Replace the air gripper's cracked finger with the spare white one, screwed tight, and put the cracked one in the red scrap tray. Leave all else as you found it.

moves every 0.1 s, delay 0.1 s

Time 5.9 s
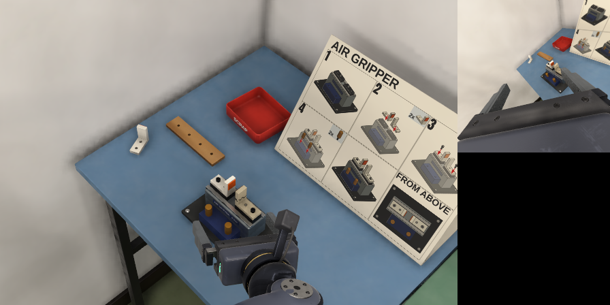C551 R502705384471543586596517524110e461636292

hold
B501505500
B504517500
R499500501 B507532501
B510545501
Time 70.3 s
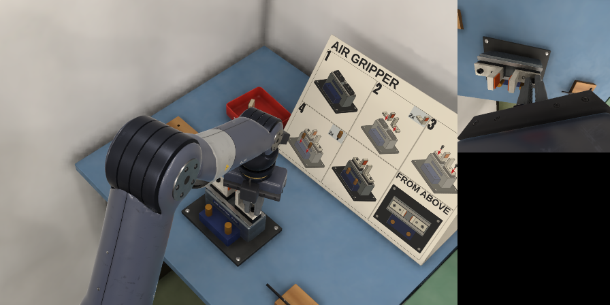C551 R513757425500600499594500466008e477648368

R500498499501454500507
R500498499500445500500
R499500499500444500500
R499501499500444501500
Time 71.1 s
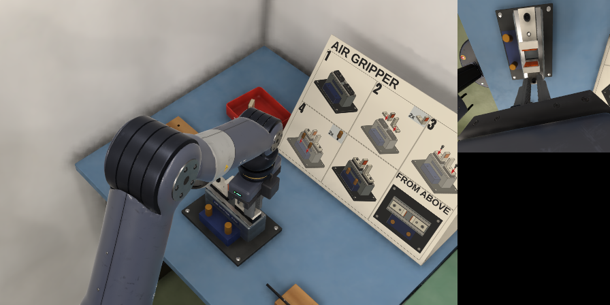C551 R513757425500600500550500586015e477648368

R500499499500445501500
R500499499500444500500
R500500499500444500500
R500500500500445501500
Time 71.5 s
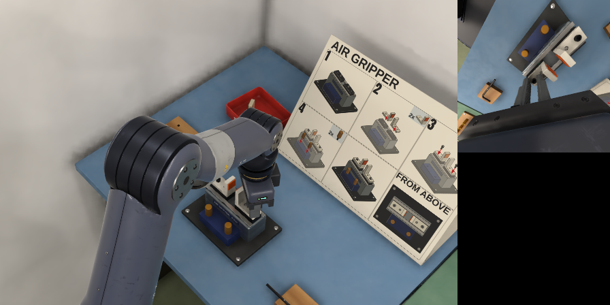C551 R513757425500600500470500595015e477648368

R500500500500444501500
R500499499500445500500
R500499499500444500500
R500499499500444500500
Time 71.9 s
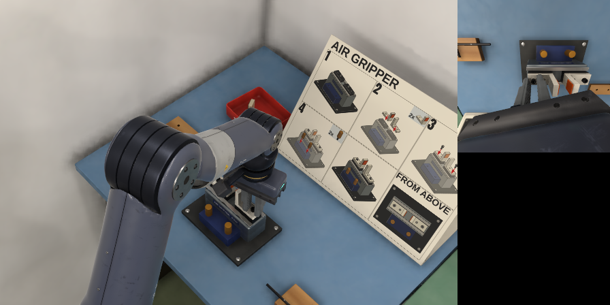C551 R513757425500600500409500542015e477648368

R500500499500444501500
R500499499500444501500
R500499499500445500500
R500499499500445500500
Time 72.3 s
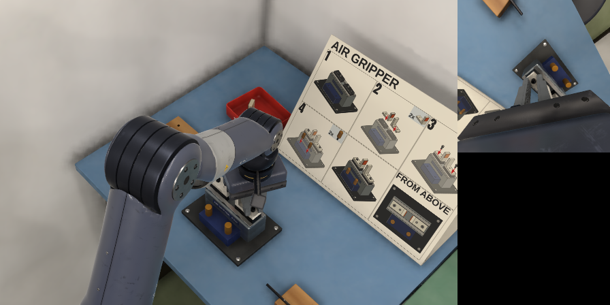C551 R513757425500600500408500461015e477648368

R500500499500444501500
R500500499500444501500
R500500499501444500500
R500499499501444500500
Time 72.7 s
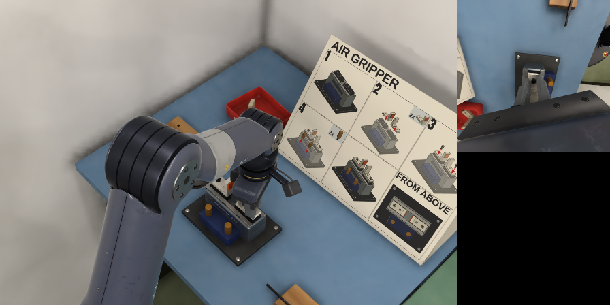C551 R513757425500600500477500403015e477648368

R500499499500444500500
R500499500500445500500
R500499499500448501500
R500499499500467501500
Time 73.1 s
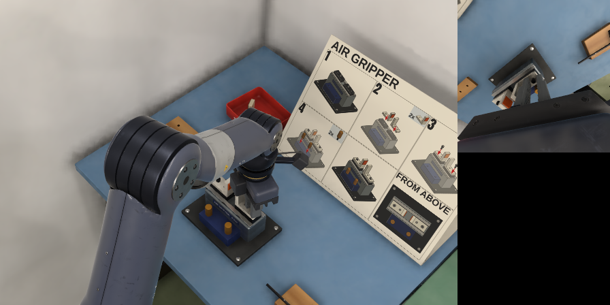C551 R513757425500600500556500417015e477648368

R500500499500488500500
hold
hold
R500499499500500500485
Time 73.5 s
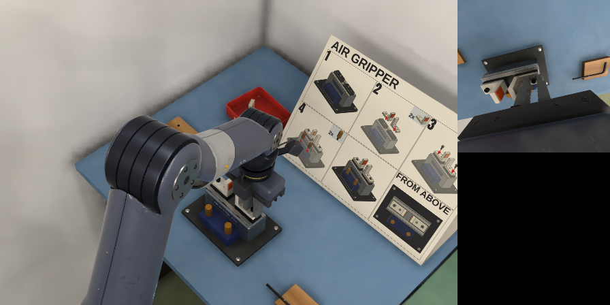C551 R513757425500600500571500430015e477648368

hold
hold
hold
R500499499500504500500
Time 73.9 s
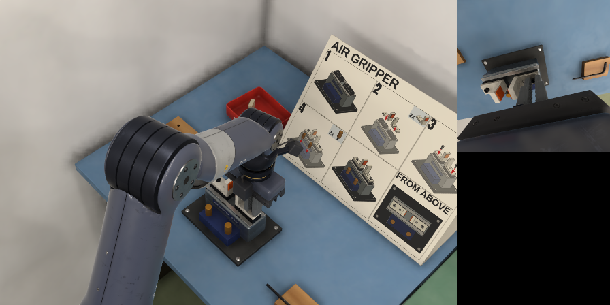C551 R513757425500600500571500430009e477648368

R500499499500524500500
R500499499500544499500
R500499499500554499500
R500499499500555499500
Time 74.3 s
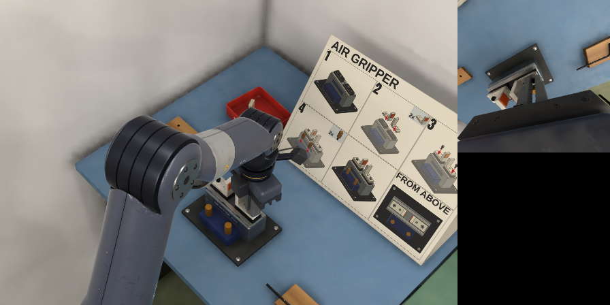C551 R513757425500600500534500406009e477648368

R500499499500555500500
R500499499500556500500
R500499499500555499500
R500499499500556499500
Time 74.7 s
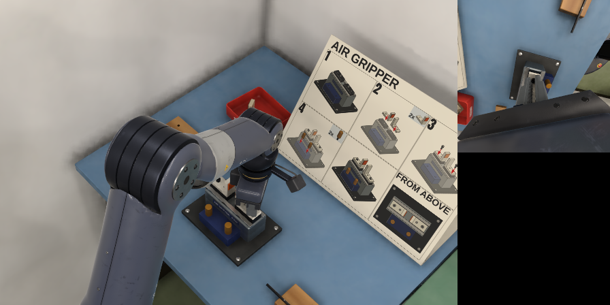C551 R513757425500600500453500411009e477648368

R500499499500556500500
R500499499500555500500
R500499499500555499500
R500499499500555499500
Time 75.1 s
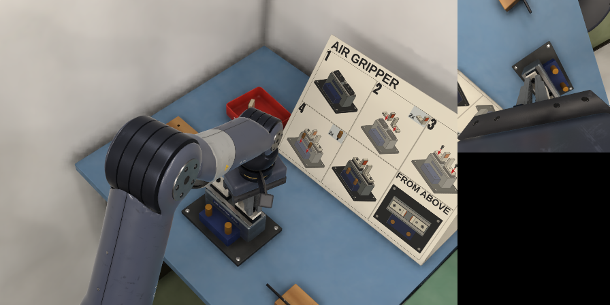C551 R513757425500600500406500466009e477648368

R500499499500555500500
R500500499500557500500
R500500499500555499500
R500499499500556499500
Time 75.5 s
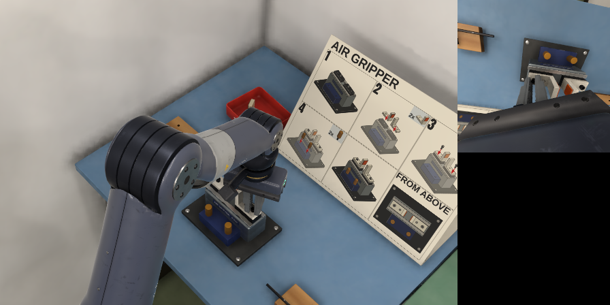C551 R513757425500600500417500555009e477648368

R499499499500556500500
R499499499500555500500
R499499499500555499500
R499499499500555499500
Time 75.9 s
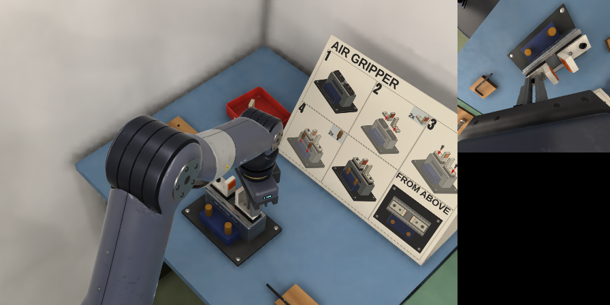C551 R513757425500600499485501599009e477648368

R499499499501556500500
R499499499501556500500
R499499499500555500500
R499499499500556500500
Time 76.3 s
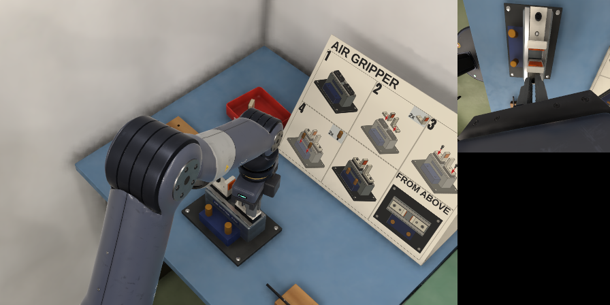C551 R513757425500600500555500584009e477648368

R499499499500555499500
R499499500500555499500
R500499500500556500500
R500499500500553500500
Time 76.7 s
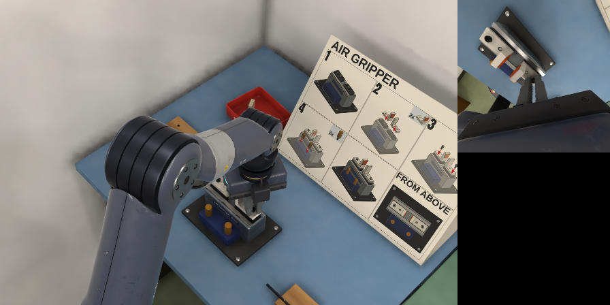C551 R513757425500600500599500516009e477648368

R500499500500533499500
hold
R500499500501501500500
hold
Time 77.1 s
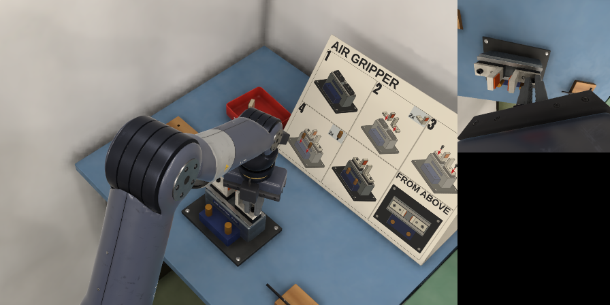C551 R513757425500600499594500466009e477648368

hold
R500499500500477500510
R500499500500454500507
R500499499500444501500
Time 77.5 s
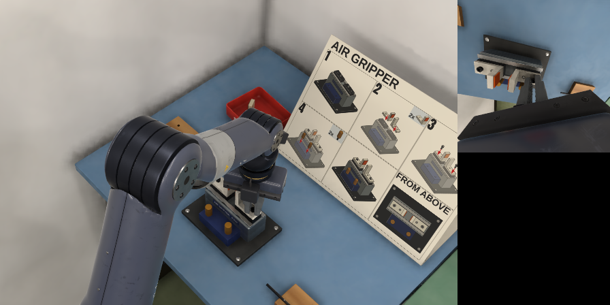C551 R513757425500600500598500478009e477648368

R500499498500444501500
R500499499501444501500
R500500499501444500500
R500500499500444500500
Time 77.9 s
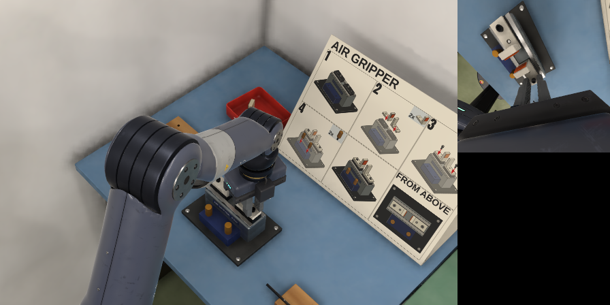C551 R513757425500600500582500557016e477648368

R500499499500444500500
R500499499500445501500
R500499499500444501500
R500500500500445500500
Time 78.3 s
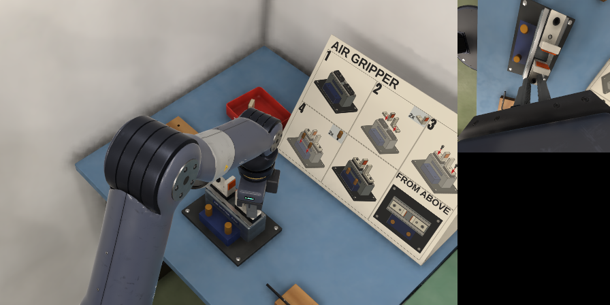C551 R513757425500600500502500600016e477648368

R500500499500444500500
R500500499500444500500
R500499499500445501500
R500499499500444501500
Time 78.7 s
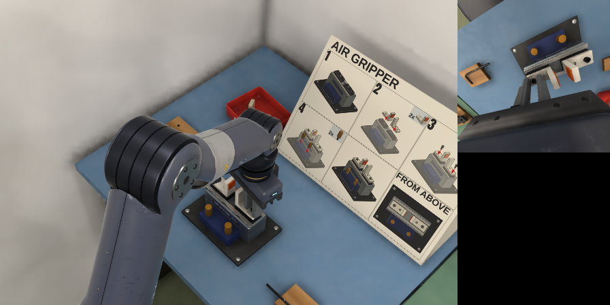C551 R513757425500600500435500576016e477648368

R500499499500444500500
R500500499500444500500
R499499499500444500500
R500499499500445500500
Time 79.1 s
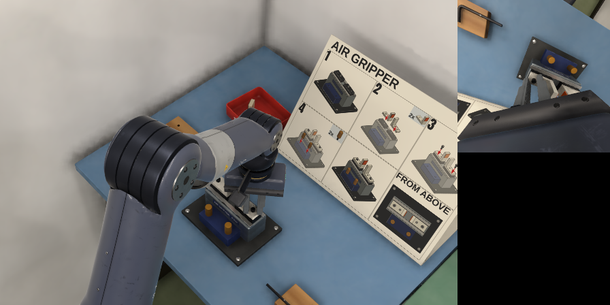C551 R513757425500600500400500501016e477648368

R500499499500444501500
R500500500500445501500
R500500500500445500500
R500499499500445500500
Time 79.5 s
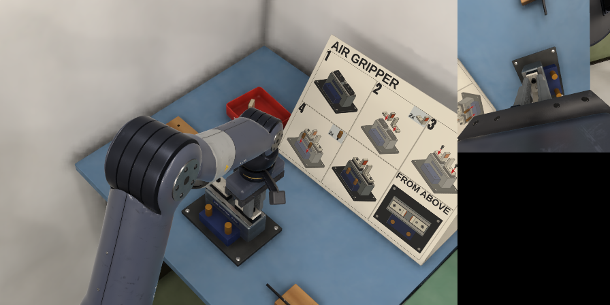C551 R513757425500600500432500427016e477648368

R500499499500445500500
R500499499500445501500
R500500499500444501500
R500500499501444500500
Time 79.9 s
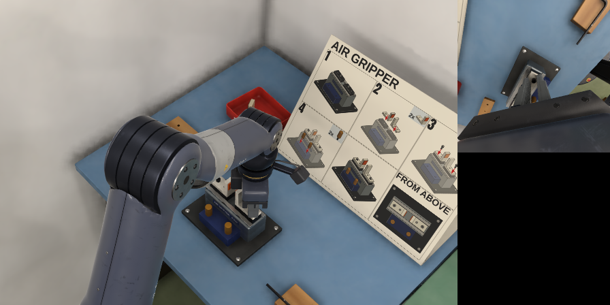C551 R513757425500600500508500400016e477648368

R500500499501448500500
R500499499500468500500
hold
R500499499500498500500
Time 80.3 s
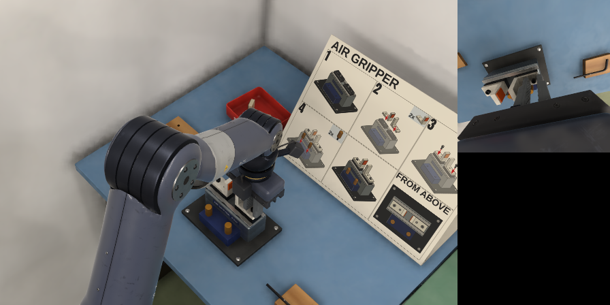C551 R513757425500600500570500429016e477648368

hold
hold
R500500499500501500484
hold
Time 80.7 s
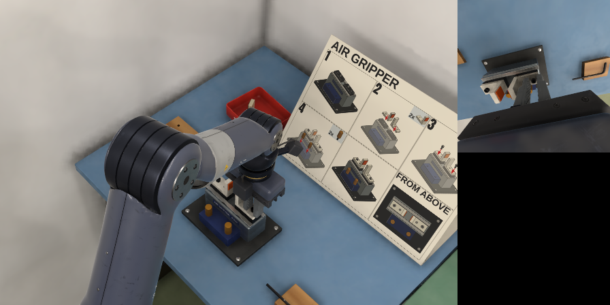C551 R513757425500600500571500430016e477648368

hold
R500499499
R500499499500504500500
R500499499500523500500
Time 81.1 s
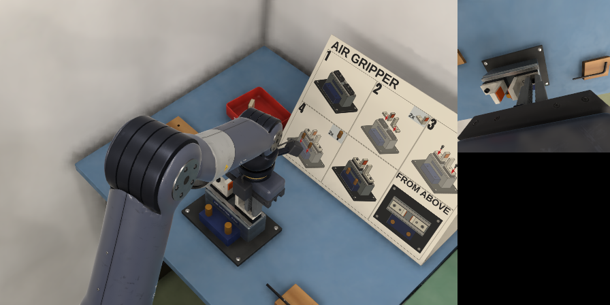C551 R513757425500600500571500430008e477648368

R500499499500544500500
R500499499500553500500
R500499499500555499500
R500499499500555499500
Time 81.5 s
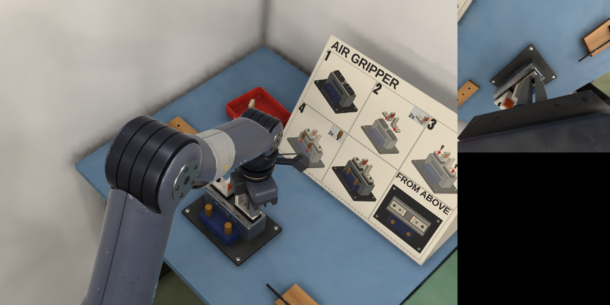C551 R513757425500600500524500403008e477648368

R500499499500556499500
R500499499500556500500
R500499499500556500500
R500499499500556500500
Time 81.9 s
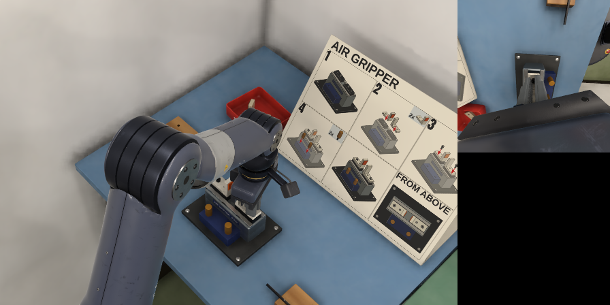C551 R513757425500600500444500417008e477648368

R500499499500556499500
R500499499500556499500
R500499499500556500500
R500499499500556500500
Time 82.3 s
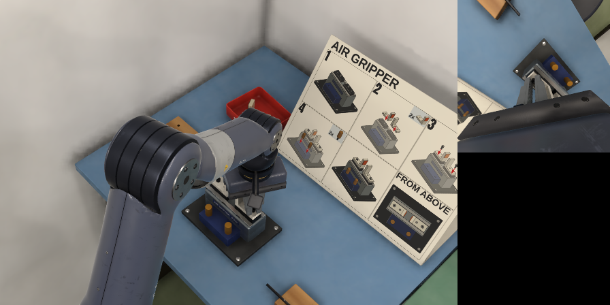C551 R513757425500600500400500496008e477648368

R500499499500555499500
R500499499500556499500
R500499499500556500500
R500499499500556500500
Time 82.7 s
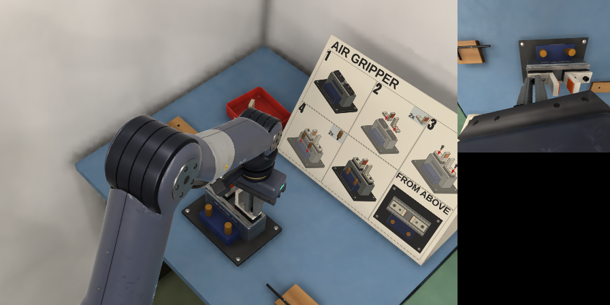C551 R513757425500600500430500571008e477648368

R500499499500556499500
R500499499500555499500
R500499499500556499500
R500499499500556500500
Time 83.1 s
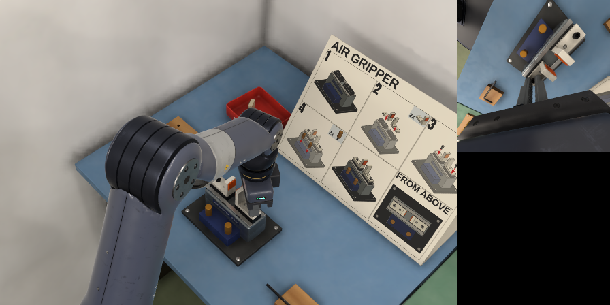C551 R513757425500600499495501600008e477648368

R500499499500555499500
R500499499500556499500
R500499499501556499500
R500499499501556499500
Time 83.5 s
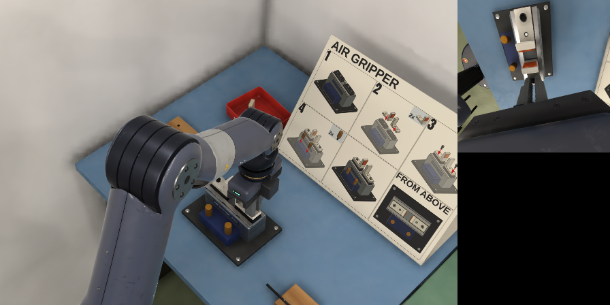C551 R513757425500600499571501571008e477649368

R500499499500555500500
R500499499500556500500
R500499499500552499500
R500499499500533499500
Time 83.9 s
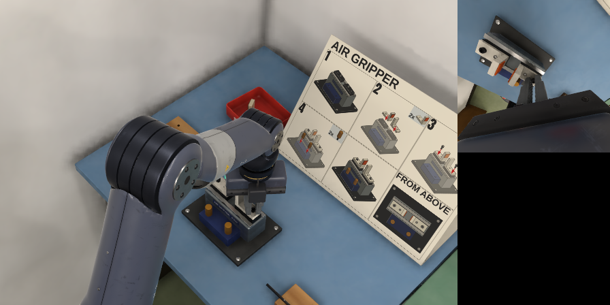C551 R513757425500600500599500484008e477648368

R500499499500511500500
hold
hold
R500499499500477500510
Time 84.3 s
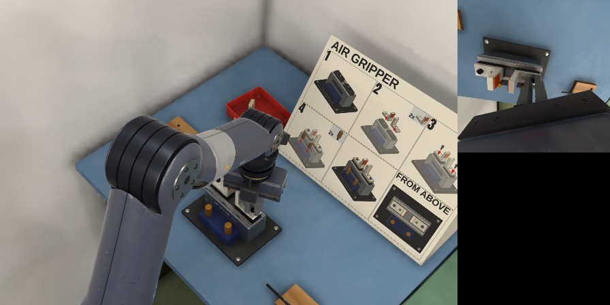C551 R513757425500600500594500466008e477648368

R500499499500454500507
R500499499500444500500
R500499499500445501500
R500499499500445501500
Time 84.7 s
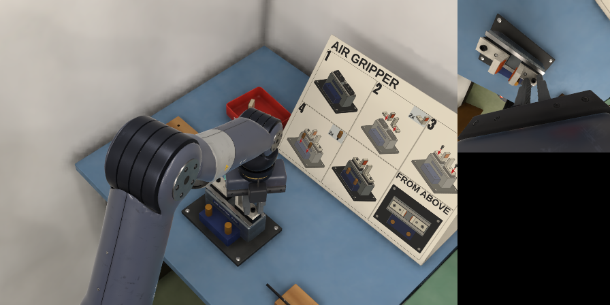C551 R513757425500600500598500520015e477648368

R500499499500444501500
R499499499500444500500
R500499499500444500500
R500500499500445501500
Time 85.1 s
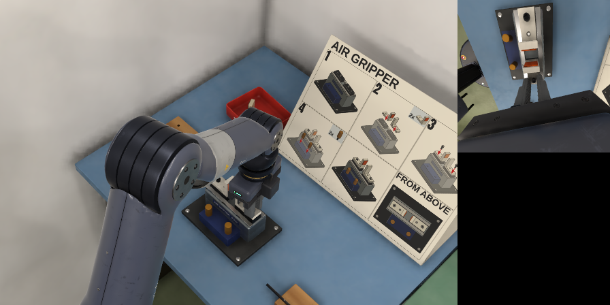C551 R513757425500600500551500586015e477648368

R500500499500444501500
R500499499500444501500
R500499499500445500500
R500500500500444500500
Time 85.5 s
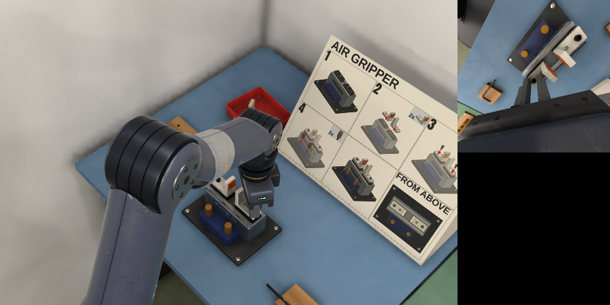C551 R513757425500600500461500592015e477648368

R500500500500445501500
R500499499500444501500
R500499499500445501500
R500499499500444500500
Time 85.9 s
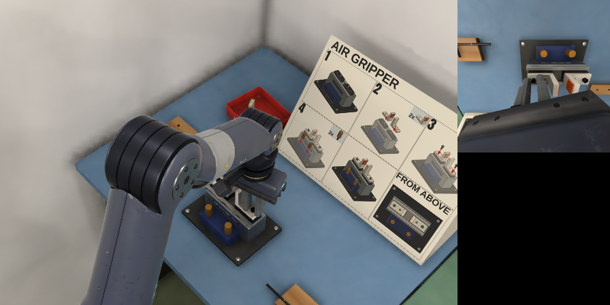C551 R513757425500600500406500533015e477648368

R500500499500444500500
R500499499500445501500
R500499499500444501500
R500500499501445500500
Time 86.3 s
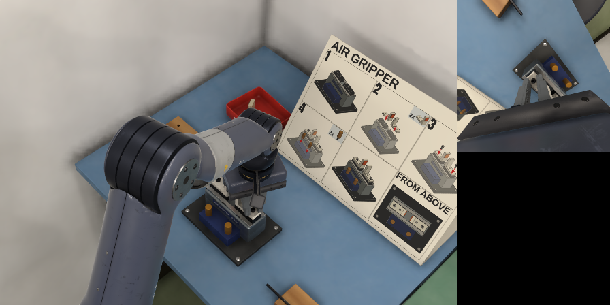C551 R513757425500600500408500461015e477648368

R500500499501445500500
R500499499500444500500
R500499500500444500500
R500500500500444501500
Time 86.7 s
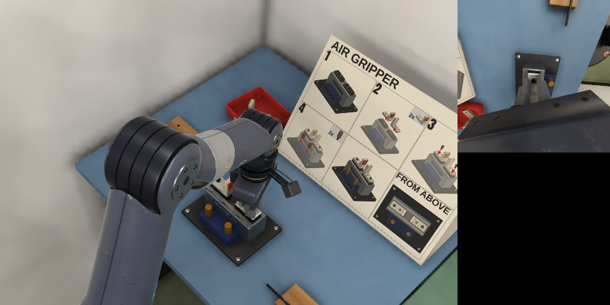C551 R513757425500600500477500403015e477648368

R500500499500445501500
R500499499500444500500
R500499499500448500500
R500500499500468500500
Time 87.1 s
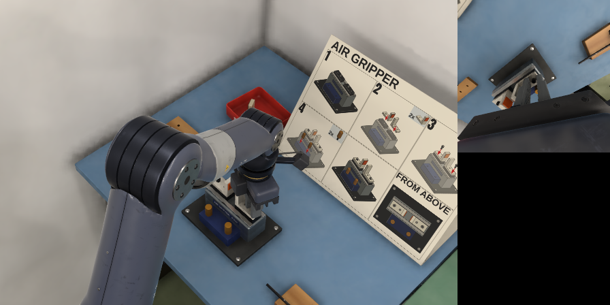C551 R513757425500600500556500417015e477648368

R500500499500488500500
hold
hold
R500499499500500500485
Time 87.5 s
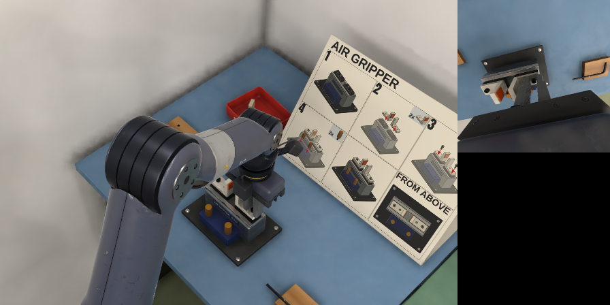C551 R513757425500600500571500430015e477648368

hold
hold
hold
R500499499501504500500
